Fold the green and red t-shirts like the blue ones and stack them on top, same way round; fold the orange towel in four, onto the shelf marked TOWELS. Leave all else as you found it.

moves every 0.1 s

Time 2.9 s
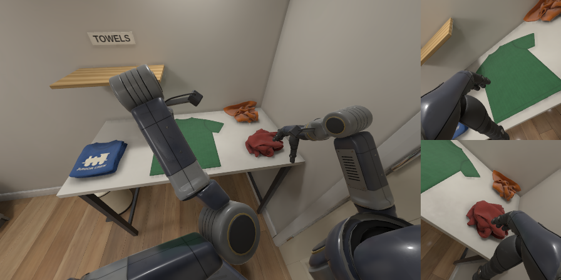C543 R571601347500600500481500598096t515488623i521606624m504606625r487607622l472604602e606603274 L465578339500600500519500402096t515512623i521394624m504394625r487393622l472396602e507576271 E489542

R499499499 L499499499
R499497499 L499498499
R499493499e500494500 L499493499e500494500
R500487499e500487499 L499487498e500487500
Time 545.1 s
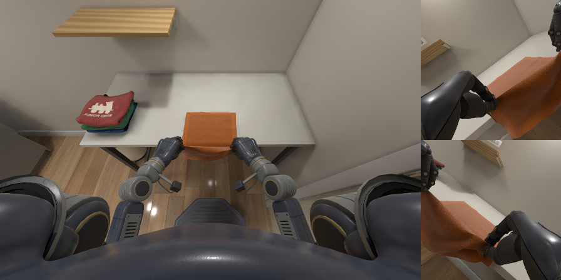C560 R522632316473585546473448581002t513536625i519553626m505554628r487548622l472549609e560613198 L469632315524585547477552418000t511455624i520453625m504440628r487452622l473451609e443612194 E500560

R501511502 L499511502
R500511506 L500510506
R500510510 L500510510
R500508513 L500509513
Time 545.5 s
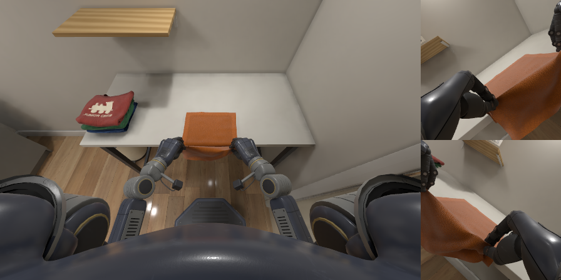C560 R522636319473584547473447580002t513536625i519553626m505554628r487548622l472549609e562614200 L469636318524584548477553418000t511455624i520453625m504440628r487452622l473451609e442613196 E500560

R500507514 L499507514
R500505514 L499505513
R500504513 L500504513
R501503512 L500503513
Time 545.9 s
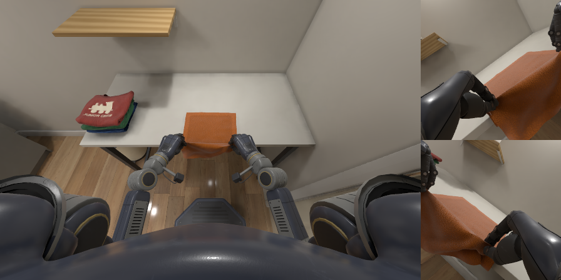C560 R522639325473584546473447580002t513536625i519553626m505554628r487548622l472549609e561619206 L469639325524584548477553418000t511455624i520453625m504440628r487452622l473451609e442618202 E500560

R501502513 L500503513
R500502514 L500503513
R500502515 L499502514
R501504515 L499502515
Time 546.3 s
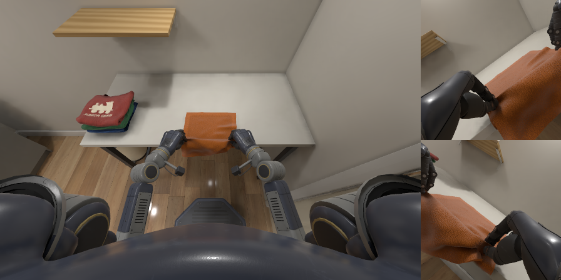C560 R522639331473584547473447580002t513536625i519553626m505554628r487548622l472549609e559623212 L469640330524584548477553418000t511455624i520453625m504440628r487452622l473451609e443622209 E500560

R501504515 L499501515
R500504515 L500501514
R500504515 L500501514
R501504514 L500501514
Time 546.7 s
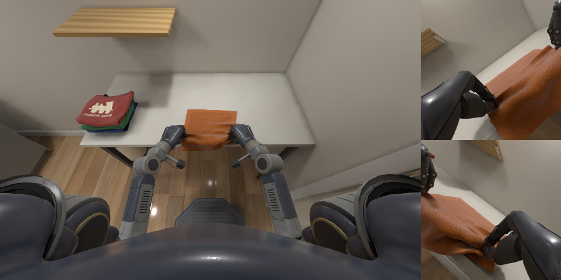C560 R522639338473584547473447580002t513536625i519553626m505554628r487548622l472549609e557626219 L468640337524584548478553418000t511455624i520453625m504440628r487452622l473451609e444625215 E500560

R501504514 L500501514
R500504512 L500501513
R500504511 L500501511
R501504508 L500501508
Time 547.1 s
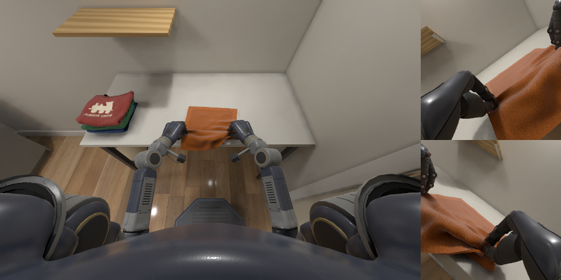C560 R522639343473584547473447580002t513536625i519553626m505554628r487548622l472549609e556628224 L468640342524584548478553418000t511454624i520453625m504440628r487452622l473451609e445627221 E500560

R501504505 L500501505
hold
hold
hold
R500503499
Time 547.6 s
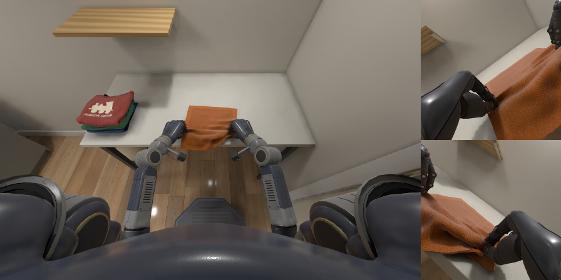C560 R522639344473584547473447580002t513536625i519553626m505554628r487548622l472549609e556628226 L468640343524584548478553418000t511454624i520453625m504440628r487452622l473451609e445628223 E500560

R500501498
R500497496
R500494494
R500495491
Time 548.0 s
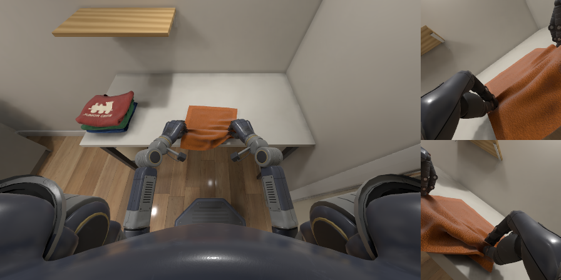C560 R522637342473584546473447580002t513536625i519553626m505554628r487548622l472549609e556628224 L468640343524584548478553418000t511454624i520453625m504440628r487452622l473451609e445628222 E500560

R500496489500501500500
R501497488500502500500
R501498486
R501499485501501500500
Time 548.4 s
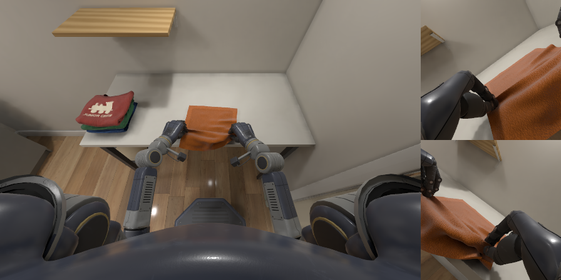C560 R522636336474584547474447581002t513536625i519553626m505554628r487548622l472549609e557626219 L469640343524584548478553418000t511454624i520453625m504440628r487452622l473451609e445628222 E500560

R501499485501502500500
R501500485500503500500
R501500485500503500500
R501502486500503499500
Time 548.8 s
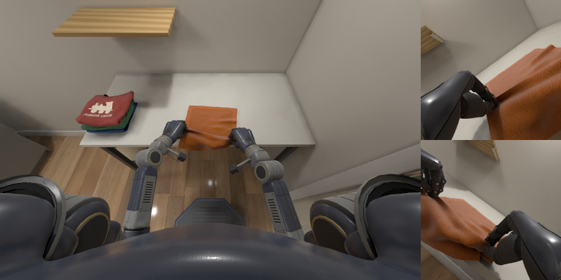C560 R522636330475584548477447582002t513536625i519553626m505554628r487548622l472549609e558623211 L469640343524584548477553418000t511454624i520453625m504440628r487452622l473451609e445628222 E500560

R501503487500503499500
R501504488500503500500
R501504489500503500500
R501503492 L497500500i499515493
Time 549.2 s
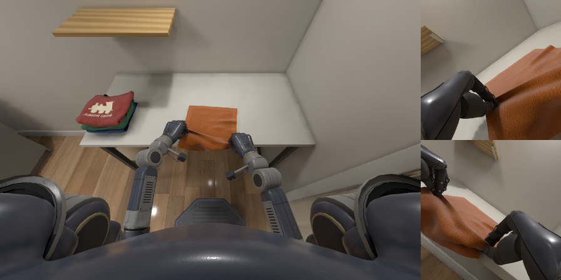C560 R522638326477584549480447582002t513536625i519553626m505554628r487548622l472549609e557619205 L469640342525584548477553418000t511454624i520453625m504440628r487452622l473451609e445628222 E500560

R502502495500502500500
R502501497i500479491
hold
Lm500515493
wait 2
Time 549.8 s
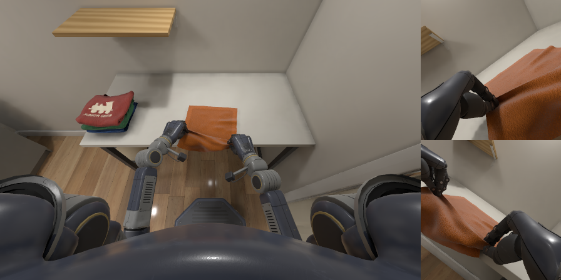C560 R521638325478584549482446582002t515536625i521553626m506554628r487548622l472549609e556618204 L469640342525585547477553418000t511454624i521454624m504440628r487452622l473451609e445628222 E500560

Rt503526490i498485494m499492495r500503500l499503501
Rt501506496i500503499m498507498r499515501l498513502
Rt501484500i500519500m499518499r499524501l499525501
Rt501477500i501522499m500520498r500525500l500526499
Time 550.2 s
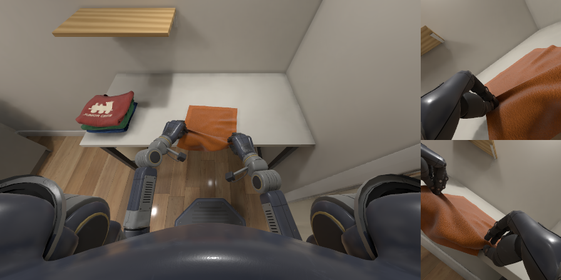C560 R522639325478584549482447583017t515532624i521564627m504565626r487565623l470567611e556618203 L468640343524584548477553418000t511454624i521454624m503440628r487452622l473451609e445628222 E500560

Rt500473501i500521498m500516499r501515499l502519498
R499500499t500487500m500511499r501510499l502510499
Ri500504499r500506499l502505499
Rt500501500m500503500
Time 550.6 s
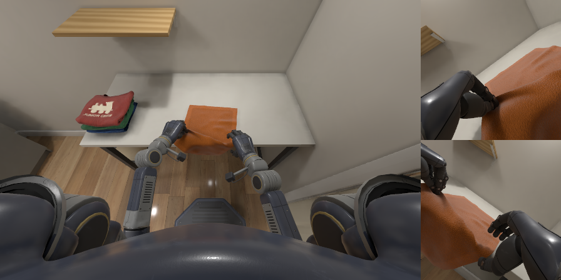C560 R522639325478584549482447583051t515513624i521580625m504579625r487579622l472581609e556618203 L468640343524584548478553418000t511454624i521454624m503440628r487452622l473451609e445628222 E500560

hold
hold
hold
hold
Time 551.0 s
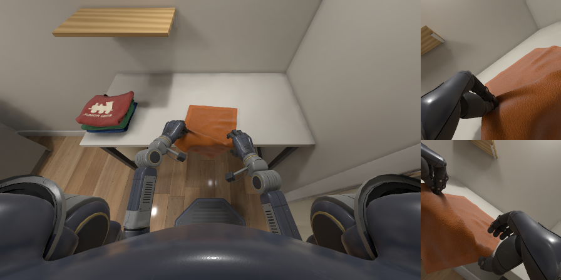C560 R522639325478584549482447583050t515514624i521579625m504579625r487580621l473582609e556618203 L468640343524584548478553418000t511454624i521454624m503440628r487452622l473451609e445628222 E500560

R499499499
hold
R499499498
hold
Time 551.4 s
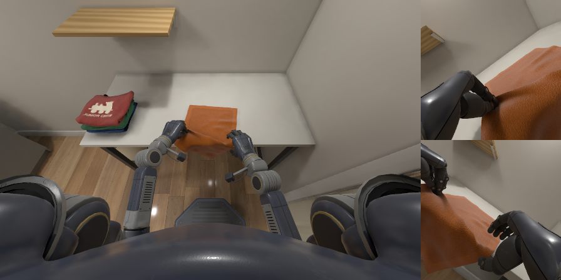C560 R521638324478584549482447583050t515514624i521579625m504579625r487580621l473582609e555618203 L468640343524584548478553418000t511454624i521454624m503440628r487452622l473451609e445628222 E500560

R500498499
R501496499
R501494499
R501492498501498501500
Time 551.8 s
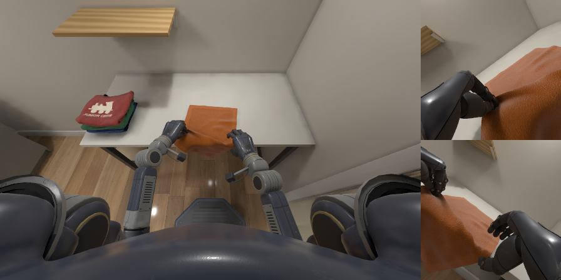C560 R522636324478584549482447582050t515514624i521579625m504579625r487580621l473582609e555618203 L468640343524584548478553418000t511454624i521454624m503440628r487452622l473451609e445628222 E500560

R502490499502497502500
R503488499503497503500
R502486500503497503500
R502486499502498502500
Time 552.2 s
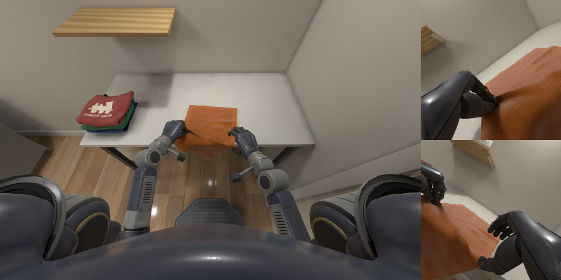C560 R522631324472581551480443579050t515514624i521579625m504579625r487580621l473582609e561617203 L468640343524584548477553418000t511454624i521454624m503440628r487452622l473451609e445628222 E500560

R501488499502498501500
R501493499
R500496500501500501500
hold
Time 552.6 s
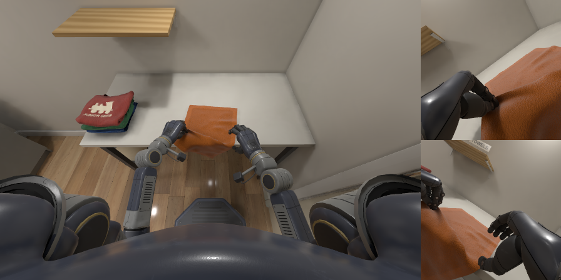C560 R523628324470580553480441578050t515514624i521579625m504579625r487580621l473582609e563617204 L468640343524584548477553418000t511454624i521454624m503440628r487452622l473451609e445628222 E500560

R500499500500500500500
hold
hold
R500500499
L500500501 B499500500
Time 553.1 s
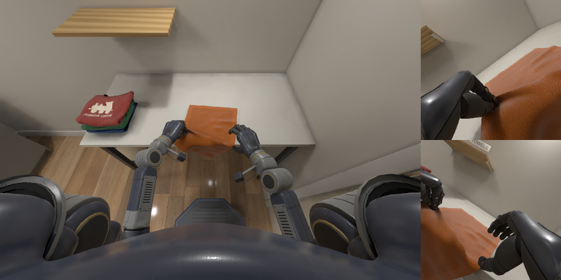C560 R523628324470580552480441578050t515514624i521579625m504579625r487580621l473582609e563617204 L468640343524584548477553418000t511454624i521454624m503440628r487452622l473451609e445628222 E500560

L500500503 B497500500
L500500504 B495500500
L500500506 B493500500
L500500508 B492500500
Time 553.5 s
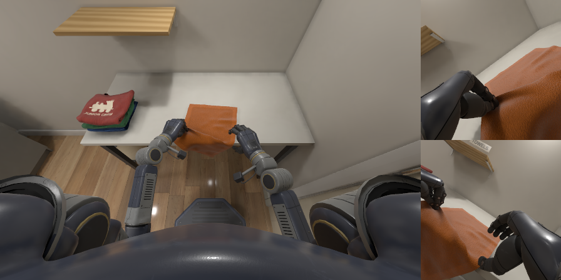C560 R523628324470580552480441578050t515514624i521579625m504579625r487580621l473582609e563617204 L468640345524584548477553418000t511454624i521454624m503440628r487452622l473451609e445628224 E500560

L500500509 B490500500
L500500511 B489500500
L500500512 B487500500
L500500513 B486500501
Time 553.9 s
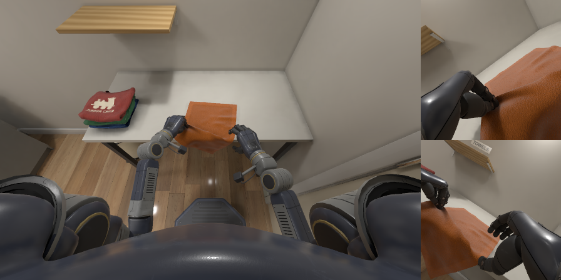C560 R523628324470580552480441578050t515514624i521579625m504579625r487580621l473582609e563617204 L468640350524585548477553418000t511454624i521454624m503440628r487452622l473451609e446630230 E500560

L499500514 B485500501
L499501514 B485500500
L500500515 B485500500
L500500515 B484500500
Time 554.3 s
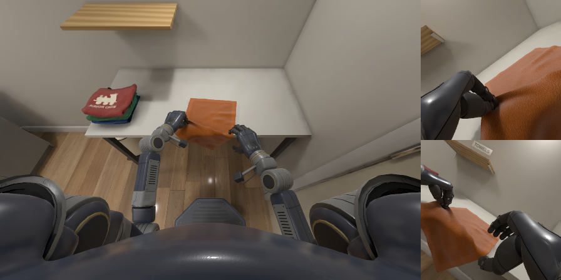C560 R523628324470580552480441578050t515514624i521579625m504579625r487580621l473582609e563617204 L468640357524585548477553418000t511454624i521454624m503440628r487452622l473451609e446631237 E500560

L500500515 B484500500
L500500515 B484500500
L500500515 B484500501
L500500514 B485500501
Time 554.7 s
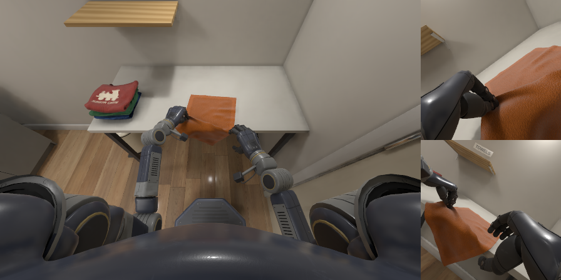C560 R523628324470580552480441578050t515514624i521579625m504579625r487580621l473582609e563617204 L468640364524585548477553418000t511454624i521454624m503440628r487452622l473451609e447631244 E500560

L499500512 B486500500
L499500512 B487500500
L500500511 B488500500
L500500509 B490500500
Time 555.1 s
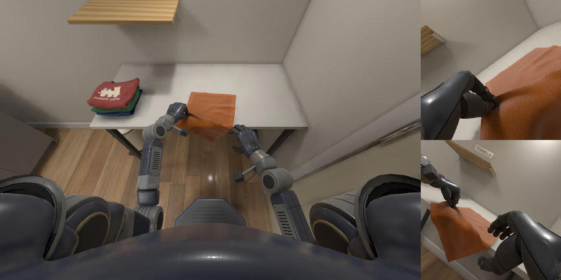C560 R523628324470580552480441578050t515514624i521579625m504579625r487580621l473582609e563617204 L468640369524584548477553418000t511454624i521454624m503440628r487452622l473451609e447631250 E500560

L500500508 B491500500
L500500507 B493500500
L500500505 B495500500
L500500503 B496500500
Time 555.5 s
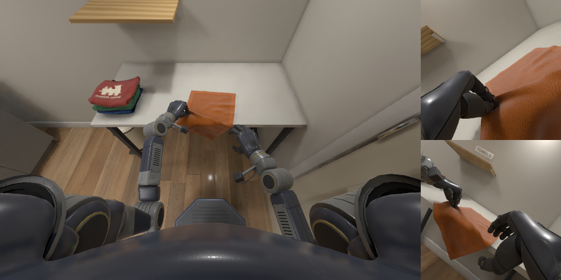C560 R523628324470580552480441578050t515514624i521579625m504579625r487580621l473582609e563617204 L468640372524584548477553418000t511454624i521454624m503440628r487452622l473451609e447631253 E500560

hold
hold
hold
hold
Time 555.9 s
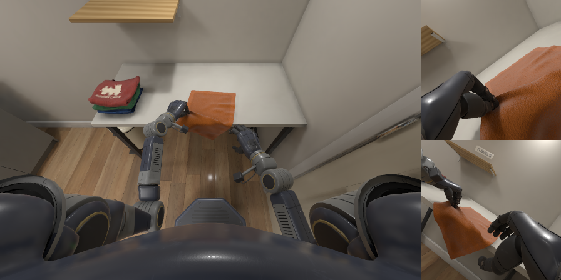C560 R523628324470580552480441578050t515514624i521579625m504579625r487580621l473582609e563617203 L468640372524584548477553418000t511454624i521454624m503440628r487452622l473451609e447631252 E500560

L500499499
Rt500503500i500498500m500498500r500498500l500497500
R500499501t500512500i500490500m500489500r500489500l500488500
R500497504499500500500t499512500i500488500m500488500r500488500l500487500
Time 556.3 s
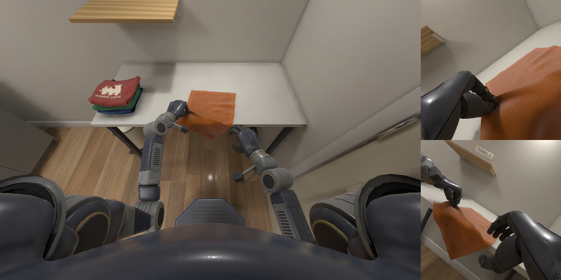C560 R523628325470580552480441578038t515520624i521574625m504574625r487574622l473575609e562618204 L468640372524585548478553418000t511454624i521454624m503440628r487452622l473451609e447631253 E500560

R499495509498500499500t499511500i500489500m500488500r500488500l500488500
R497494514497499498500t500510500i500489500m500489500r500489500l500495500
R497493519496499498500t501504499i500499500m500499500r500495500l500496500
R497492522495499498500t500499500i500499500m500498500r500499500l500499500
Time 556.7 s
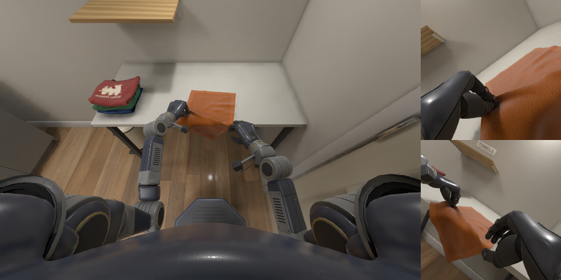C560 R522625332472583548477446581018t515531624i521564625m504564625r487563622l473566609e558624214 L468640372524584548478553418000t511454624i521454624m503440628r487452622l473451609e447631252 E500560

R497493523495499498500t500500499i500499500m500499500r500498500l500496500
R497494523495499498500t501511497i500492498m500494498
R496494523495499498500t500504500i500496500m500497500
R496495523496500498500
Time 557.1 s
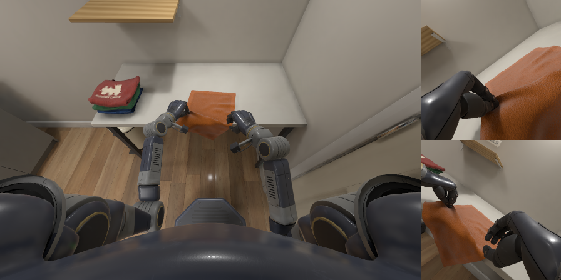C560 R520623342474588540475453585009t516535623i521560625m504560625r487561622l472563609e554630232 L468640372524584548478553418000t511454624i521454624m503440628r487452622l473451609e447631252 E500560

R496497523496500498500t500501500i500499500m500499500
R495497523495499497500t500498501i500500501m500500501
R495498523495499497500t500504499i500498499m500498499
R494499523496499497500t499498501i500501500m500501500
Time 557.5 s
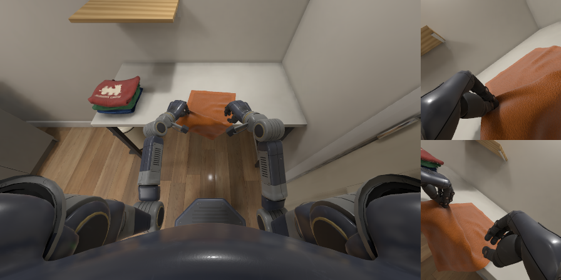C560 R518623352477591534472461588009t515535624i521559625m504559625r487561622l473563609e551631249 L468640372524584548478553418000t511454624i521454624m503440628r487452622l473451609e447631252 E500560

R493501524496499497500i500501500
R493502526496499497500
R492503527496500497500
R492504527496500497500
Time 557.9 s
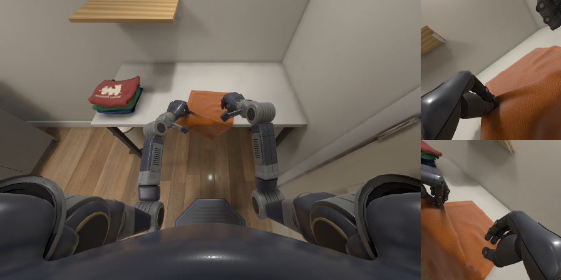C560 R515624363481594527470468590012t515533624i521561625m504561625r487561622l473563609e547629263 L468640372524584548478553418000t511454624i521454624m503440628r487452622l473451609e447631252 E500560

R492505525496499497500
R492507524496499497500
R492508522496499497500
R493508519496500497500
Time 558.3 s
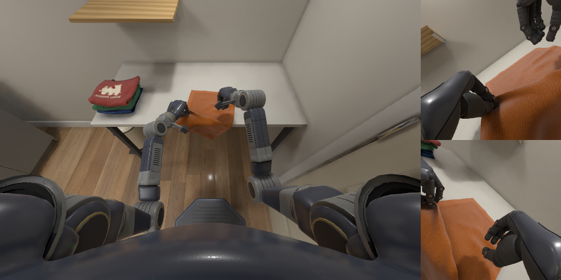C560 R512628374485597520467476591012t515533624i521561625m504561625r487561622l473563609e545625275 L468640372524584548478553418000t511454624i521454624m503440628r487452622l473451609e447631252 E500560

R495508515496500497500
R496510511497499497500
R498514508
R499517506
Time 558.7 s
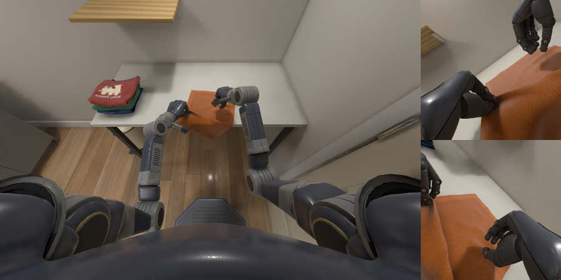C560 R510633378488598516465481592012t515533624i521561625m504561625r487561622l473563609e543623280 L468640372524584548478553418000t511454624i521454624m503440628r487452622l473451609e448631252 E500560

R499520503500501500500
R499520502
R499516501500500500500
R500510500
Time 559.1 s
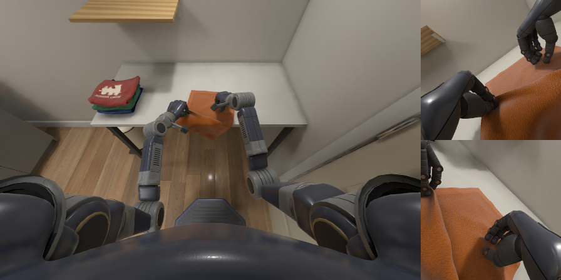C560 R510641380489598516466481592012t515533624i521561625m504561625r487561622l473563609e544623278 L468640372524584548478553418000t511454624i521454624m503440628r487452622l473451609e447631252 E500560

R501504499
hold
hold
R500501501 L500500500
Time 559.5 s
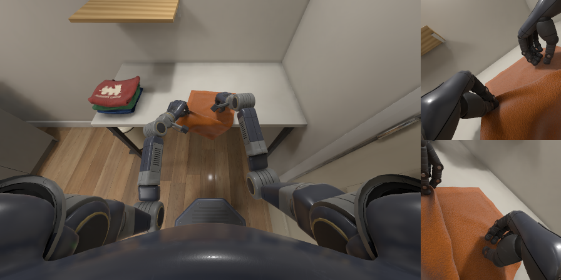C560 R510641380488598516466481592011t515534624i521561625m504561625r487561622l473563609e544624278 L468640372524584548478553418000t511454624i521454624m503440628r487452622l473451609e447631252 E500560

R500501503
R500501507 L500500500
R500501511 L500500501
R500501514501499500500t500499501
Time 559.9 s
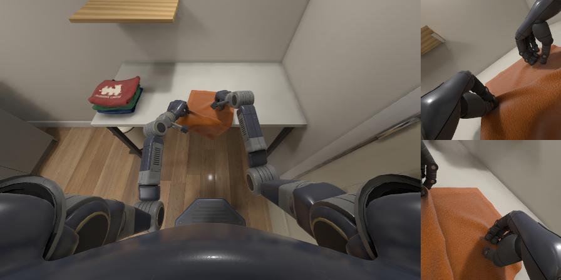C560 R510641384488598516466481592011t515534624i521561625m504561625r487561622l473563609e543622281 L468640372524584548478553418000t511454624i521454624m503440628r487452622l473451609e447631252 E500560

R500501516 L500500501
R500501517t500499501 L500499501
R500502517501500501500 L500499502
R500502517
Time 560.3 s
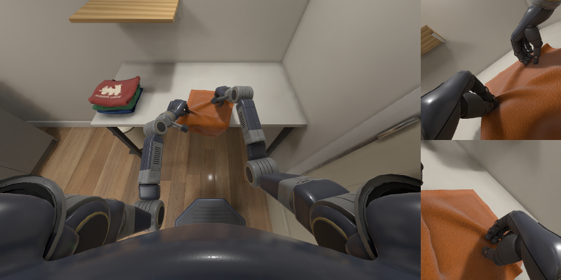C560 R509641391487598517465479591011t516534625i521561625m504561625r487561622l473563609e543619286 L468640373524584548478553418000t511454624i521454624m503440628r487452622l473451609e448631253 E500560

R500502517501500500500 L501500501
R501502516501499500500t499498500 L501500501
R501502516 L500500501
R500502517501500500500 L500499501
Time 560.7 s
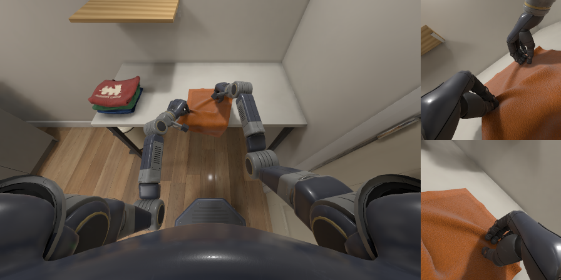C560 R509641399487598518464479591012t516533625i521561625m504561625r487561622l473563609e542615292 L468640374524584548477553418000t511454624i521454624m503440628r487452622l473451609e448631254 E500560

R500502517 L500499501
R500502517501500500500t498499499 L500500501
R501502517501499500500 L500500501
R501502517 L500499501
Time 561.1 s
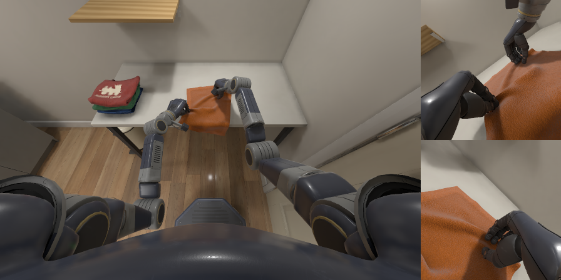C560 R509641406487597519463478590013t516533624i521561625m504561625r487561622l473563609e542609298 L468640374524584548478553418000t511454624i521454624m503440628r487452622l473451609e448631254 E500560

R501501516501500500500t498500500r500498500l500498500 L500499501
R500501516t500507499i500497499m500498500r500495500l500495500 L500500501
R500501516501500500500t501514496i499493498m500496499 L500500501
R500501515t502519494i499490497m500495498 L501499501
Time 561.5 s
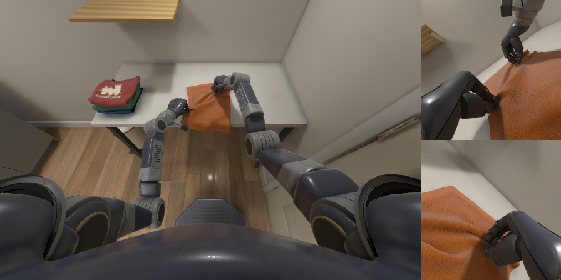C560 R508642413487597519463477590002t516540622i521557624m504558625r487556622l472558609e541602304 L468640375524584548478553418000t511454624i521454624m503440628r487452622l473451609e448631255 E500560

R501500513501500501500t501513496i499493498r500498500l500498500
R500499508t500506499i500495499m500499500l500498500 L500499500
R500499504501500500500t500502499i500496499r500498500
Rt500499500i500497499l500498500
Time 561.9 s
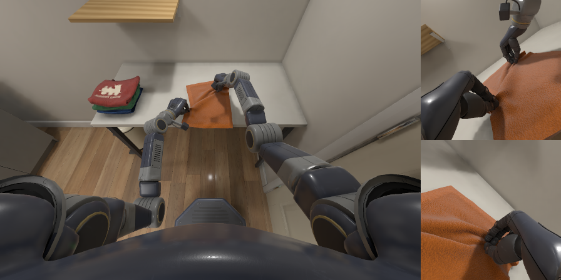C560 R508642417486597520463476590000t516542622i521557625m504557624r487554622l472556609e541597307 L468640375524584548478553418000t511454624i521454624m503440628r487452622l473451609e448631255 E500560

Rt500499500r500498500l500498500
Rt499498501i500499500
Rt499497501 L501499499
Rm500501501
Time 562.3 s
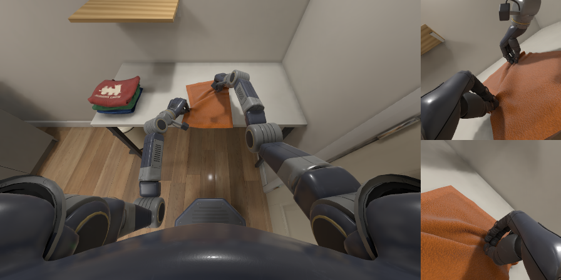C560 R508642417486597520463476590001t516540623i521556625m504556624r487553622l472555609e541597307 L468640375524584548478553418000t511454624i521454624m503440628r487452622l473451609e448631255 E500560

Rt500497501
R501500498i500501500
R502499498 L501499499
hold
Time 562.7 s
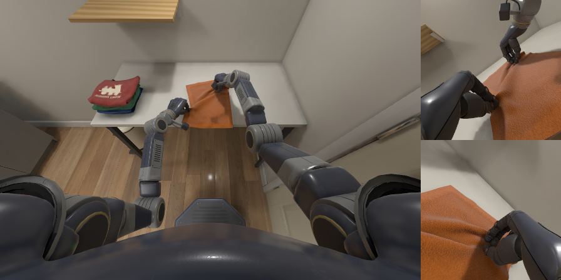C560 R509642417486597520463476590003t516538623i521557625m504557625r487553622l472554609e541597307 L468640375524584548478553418000t511454624i521454624m503440628r487452622l473451609e448631255 E500560

Rt499498501
hold
Rt499498501
R500498498t499495501i500503501m500503501r500503501l500503501 L500499498
R500495498t499483502i501515502m500515502r500511502l496516503
R501490496t499471501i500526501m500526501r500530501l499529501 L500499497
